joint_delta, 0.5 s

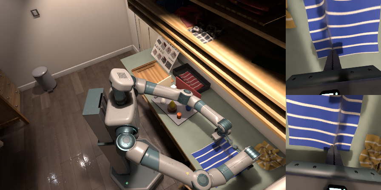R joints 76 29 -78 58 77 -85 -87, 780 -287 38, 5 2 -100, 91 41 5, 2. L joints 72 -5 -73 58 62 -95 -7, 693 -97 39, 5 2 -100, -91 -42 -5, 2. Torso joints 649. Base. Camera 271 -684 1318, -8 66 -75, 99 -1 -11

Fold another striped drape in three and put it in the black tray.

R524550539636476534611501 L554542487610454463520502 B500500500
